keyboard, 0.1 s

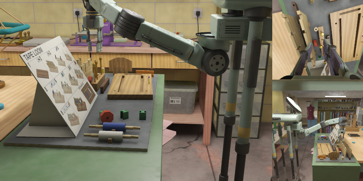R -199 259 1538, 1 100 0, 97 -1 -26, 34. Base. Camera 1306, 0 29 96, 100 0 0

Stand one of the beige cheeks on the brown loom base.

> a12 f8 s6 q2
